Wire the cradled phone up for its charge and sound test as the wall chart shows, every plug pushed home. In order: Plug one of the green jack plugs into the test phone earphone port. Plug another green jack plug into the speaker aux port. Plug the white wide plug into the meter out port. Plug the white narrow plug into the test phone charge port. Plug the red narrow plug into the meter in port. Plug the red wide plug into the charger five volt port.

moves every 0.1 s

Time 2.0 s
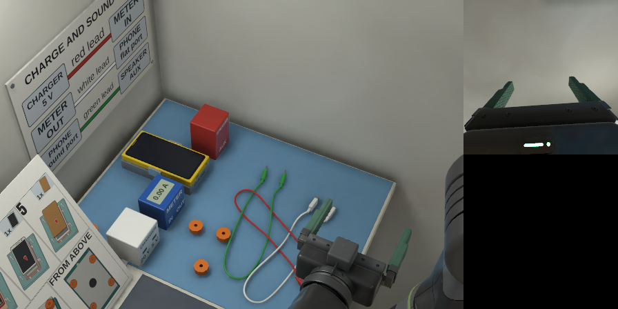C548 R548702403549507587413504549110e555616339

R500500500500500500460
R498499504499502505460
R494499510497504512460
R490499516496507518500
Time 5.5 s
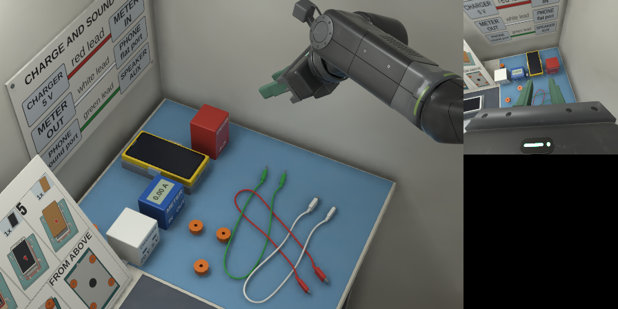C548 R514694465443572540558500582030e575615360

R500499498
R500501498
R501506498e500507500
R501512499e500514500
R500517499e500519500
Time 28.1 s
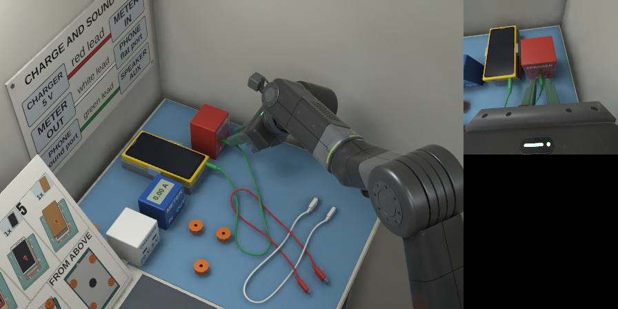C548 R501758496442573536552499586017e559676394

R517492486502519498500
R517497485503522497500
R518498485503523496500
R517498484503523497500
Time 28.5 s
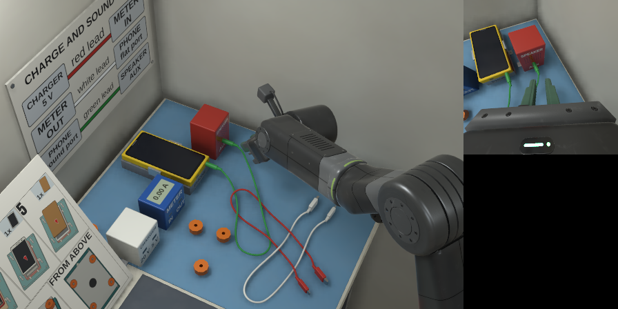C548 R509757489463573557579492561017e559667380

R515498485503521497500
R514499486502519497500
R514500486502519497500
R516499484502522497500
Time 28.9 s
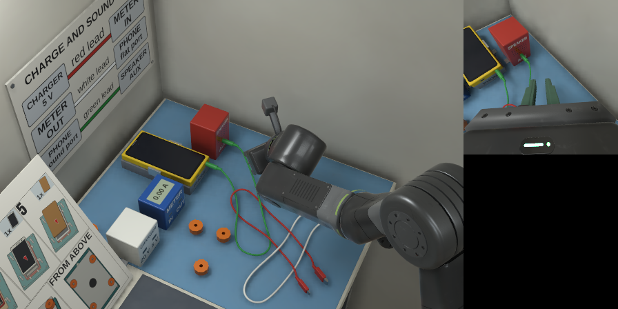C548 R515757483482573566591488539017e559665376

R519499482501526496500
R521499481501529495500
R524500479501531495500
R525502477501532495500
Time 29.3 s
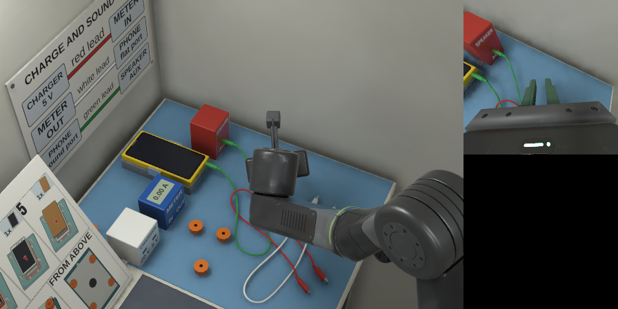C548 R524757475516572567598481497017e557664372

R525504477500532494500
R522507480498530495500
R518510483498526496500
R514512487498522496500
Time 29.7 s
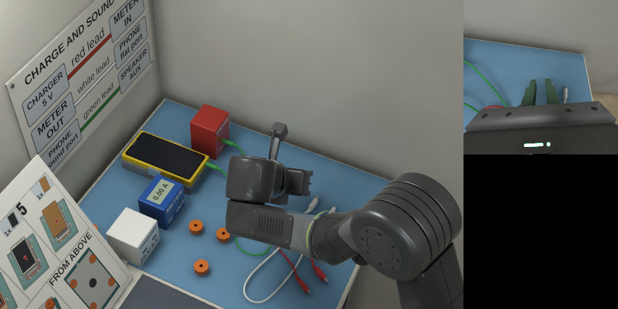C548 R533760467547571553587474459017e550667374

R511512489498519497500
R507509492498513498500
R504503496499506499500
R502500498
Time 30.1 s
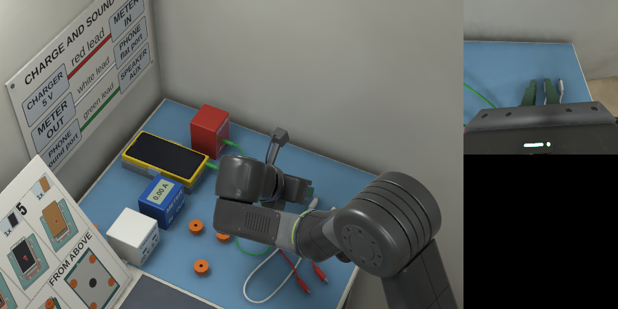C548 R535764465556570543579470446017e546671378

hold
hold
R500505499500500501500
R501510499500501501500
R502511499
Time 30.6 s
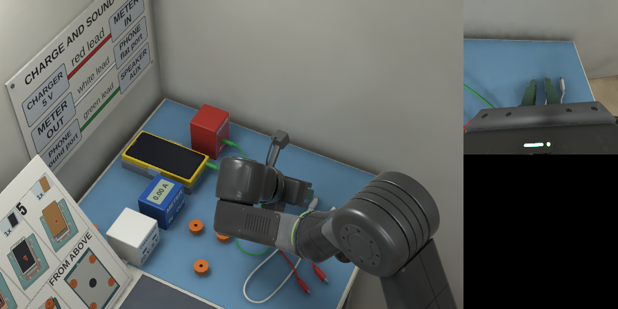C548 R535766465556571543579471446017e545672379

R502509499
R504504496
R507500494
R510501492
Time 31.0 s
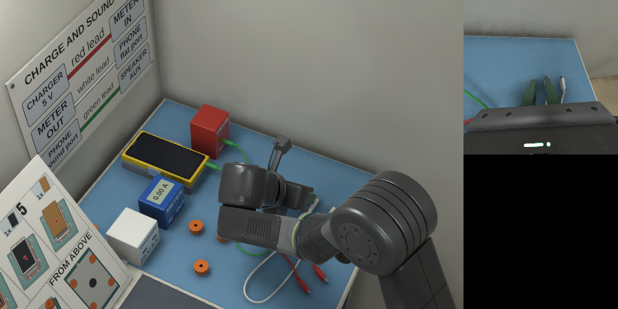C548 R537768464556571543579471445018e545672379

R510503492
R509504492
R508503493
R507500494
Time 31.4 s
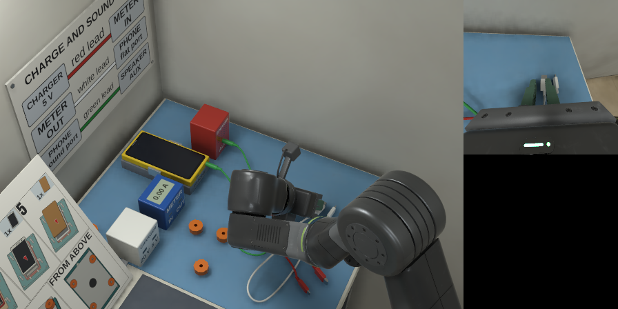C548 R540770461556571543579471445017e547670378

R507499495501500502500
R505500497504500507500
R503502498508500513500
R501502498511500516500
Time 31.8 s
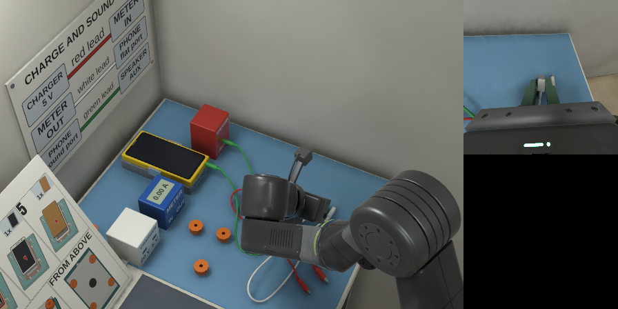C548 R542770460549573547581482444018e551667375

R501502497511500515500
R501501498506500510500
hold
hold
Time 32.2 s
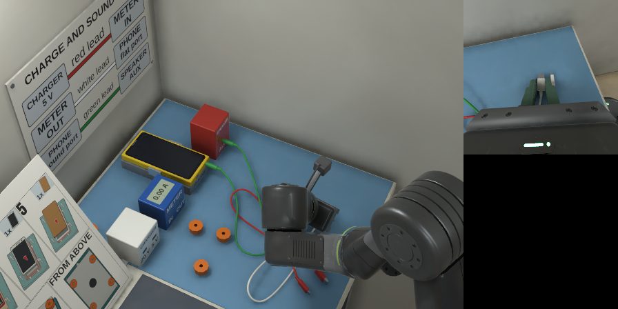C548 R542771460538575555582500443017e556664372

hold
hold
R501499499500500500491
R501499499501500500491
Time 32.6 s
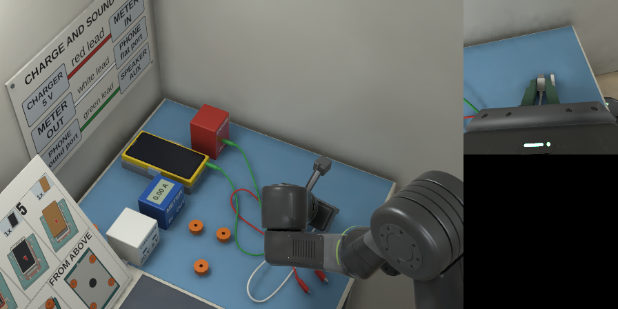C548 R542771460538575555582500443016e556664372

R500499499501500500491
R500500499500500500492
R500500499500500500493
R500500499500500500493
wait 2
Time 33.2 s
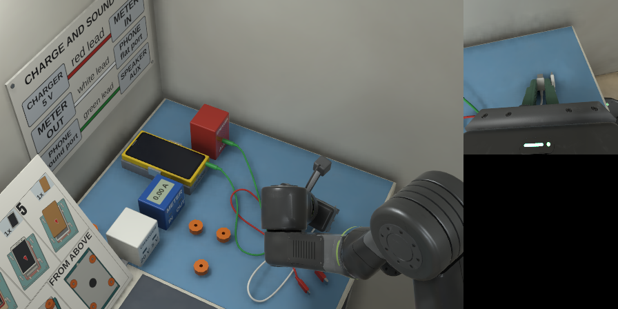C548 R542771460538574555582500443015e555664372

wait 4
R497488499500495500500
R491476498500489500500
R485472497500482500500
R478477496500477500500
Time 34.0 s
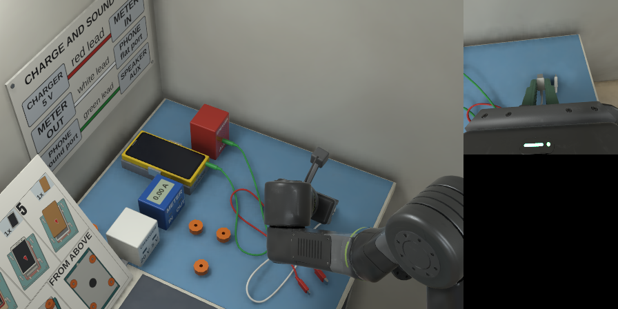C548 R539763459529575560590500456015e560661367

R468483495500472500500
R460487494500468500500
R457491494500467501500
R457494494499467501500
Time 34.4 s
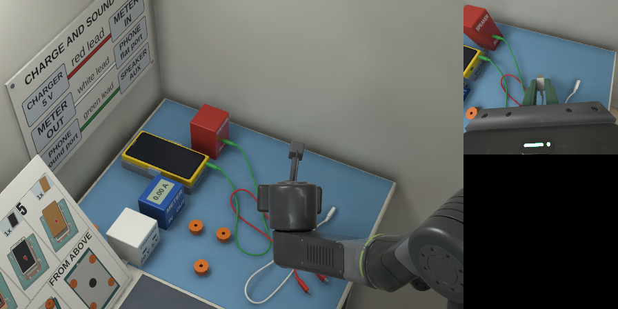C548 R522758457500575567600500500015e564657361

R456496493499466500500
R457498493500467500500
R462499494500471500500
R468500495500476500500
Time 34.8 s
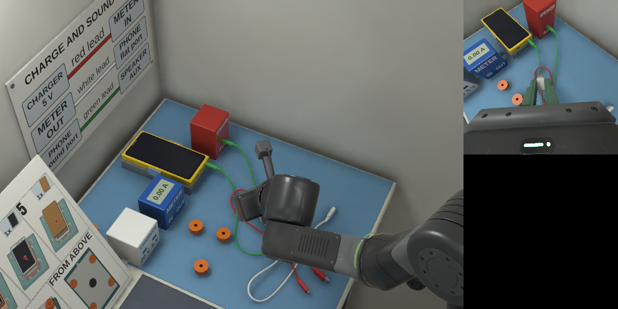C548 R504757455470575559589500546015e562658360

R471501496500478500500
R472503496500477499500
R471506496500477499500
R473508497499478500500
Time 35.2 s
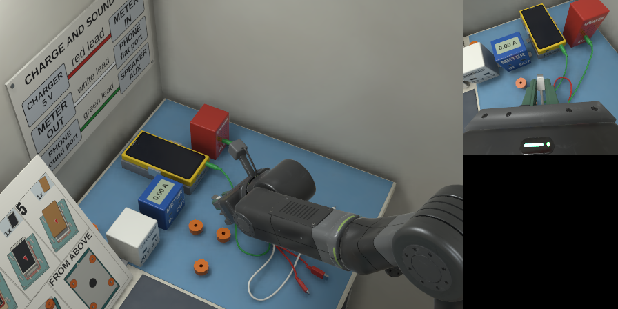C548 R490759454451575544566499575015e558661365

R477511499499480500500
R480510502500484500500
R480508505500489500500
R485504504500494500500
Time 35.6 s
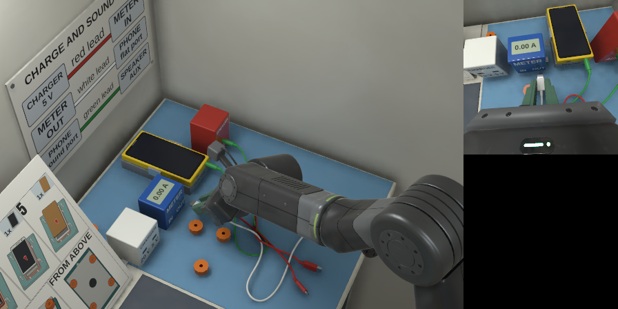C548 R482763455443576533550500587015e554664371

R493501502
hold
hold
hold
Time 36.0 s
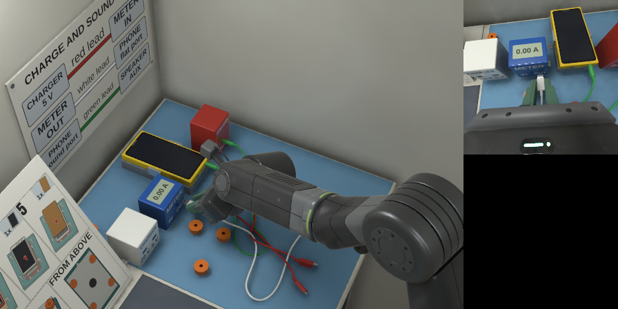C548 R480763456443576532548500588015e553665372

R500498499500499500500
R498498500
R497498501
R495499502
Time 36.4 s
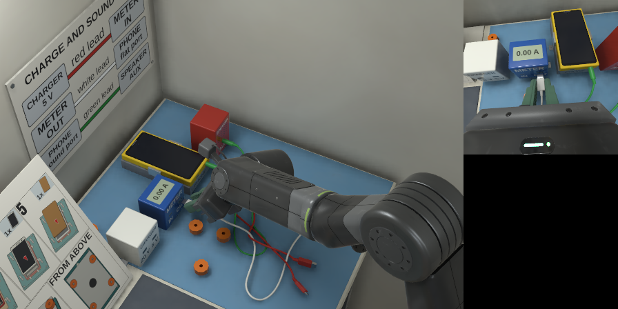C548 R478763457443576531547500588015e552666373

R494499502
R494499502
R492498503
R491498504
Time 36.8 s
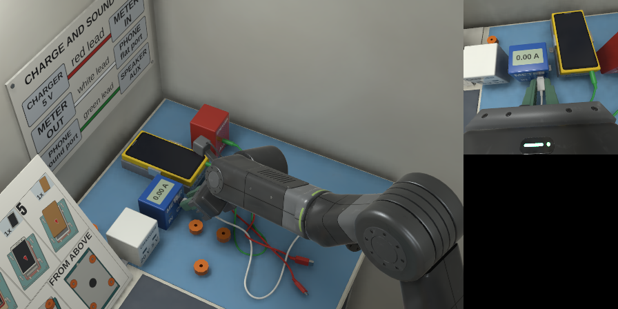C548 R477763458444577530547500588015e551667374

R492499503
hold
R496498501
hold
hold
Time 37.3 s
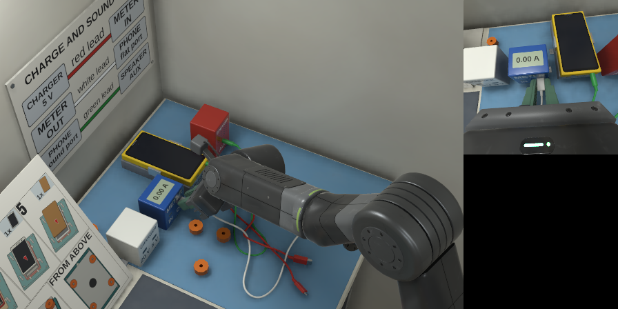C548 R476763458444577530547500588015e550667374

R495498502
R494498502
hold
hold
R498499500
